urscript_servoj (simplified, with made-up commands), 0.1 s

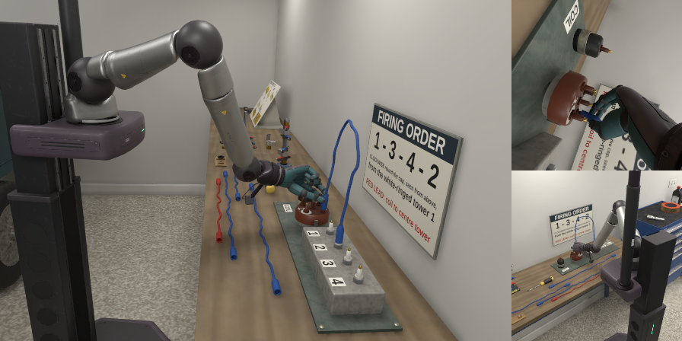R joints 25 73 27 98 -28 -51 -92, 685 27 914, 86 -32 -39, 37 93 4, 8, tips 15 35 124, 24 57 125, 6 58 124, -10 43 56, -22 42 51. Torso joints 798. Base. Camera 524 -989 1329, -3 95 -32, 100 5 5
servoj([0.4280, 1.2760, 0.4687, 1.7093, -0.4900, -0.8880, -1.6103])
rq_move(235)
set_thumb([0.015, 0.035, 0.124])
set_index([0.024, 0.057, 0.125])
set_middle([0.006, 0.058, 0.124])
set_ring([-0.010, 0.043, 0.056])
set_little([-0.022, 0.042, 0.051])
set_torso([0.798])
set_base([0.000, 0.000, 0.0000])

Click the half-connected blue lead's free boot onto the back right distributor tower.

servoj([0.4283, 1.3027, 0.4569, 1.6886, -0.5023, -0.8858, -1.6041])
rq_move(255)
set_thumb([0.024, 0.084, 0.090])
set_index([0.018, 0.030, 0.110])
set_middle([0.004, 0.035, 0.109])
set_ring([-0.010, 0.044, 0.056])
set_base([0.000, 0.000, -0.0004])
